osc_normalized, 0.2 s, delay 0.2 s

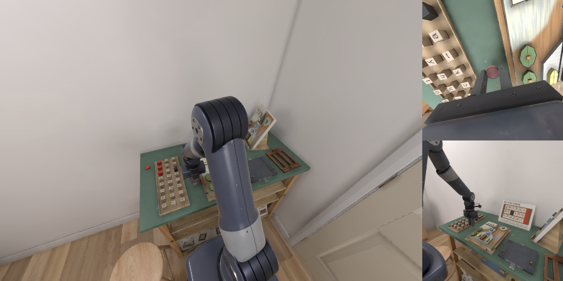R 449 56 54, 0 0 -100, 0 -100 0, 27. Base. Camera 20 125 702, 71 -27 -65, -35 -94 0

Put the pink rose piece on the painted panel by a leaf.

[0.023, -0.201, -0.035, 0.000, 0.000, 0.000, 1.00, 0.000, 0.000, 0.000]
